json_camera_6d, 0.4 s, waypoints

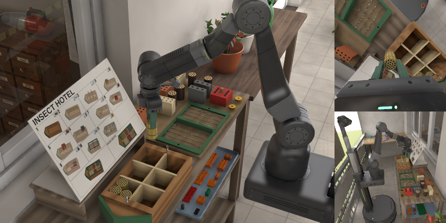R -54 34 1624, 0 81 58, 30 55 -78, 36. Base. Camera 1995, 0 -82 -58
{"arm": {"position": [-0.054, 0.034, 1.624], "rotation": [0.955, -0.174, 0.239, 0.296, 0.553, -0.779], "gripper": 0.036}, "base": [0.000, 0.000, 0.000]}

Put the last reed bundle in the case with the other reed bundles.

{"arm": {"position": [-0.098, 0.115, 1.509], "rotation": [0.953, -0.179, 0.245, 0.304, 0.551, -0.777], "gripper": 0.026}, "base": [0.000, 0.000, 0.000]}
